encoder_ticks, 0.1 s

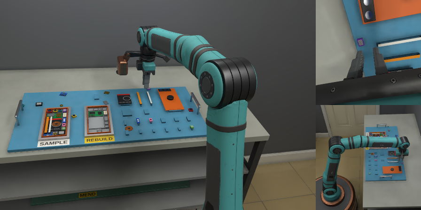R joints -13 12 92 0 76 -83, 756 168 51, 0 1 -100, -99 -11 0, 21. Camera -384 334 710, 82 -17 -55, -15 -99 8
1895,2184,3090,2052,2915,1107,21

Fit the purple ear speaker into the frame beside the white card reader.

1911,2197,3082,2047,2908,1091,21
